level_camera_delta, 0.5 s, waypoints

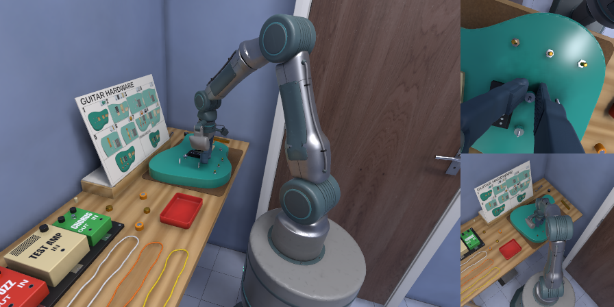R -58 513 887, 0 100 -1, -24 -1 -97, 16. Base. Camera 575, 4 47 88, 100 -9 0

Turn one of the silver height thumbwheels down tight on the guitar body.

R488499505501500500500 B500500500
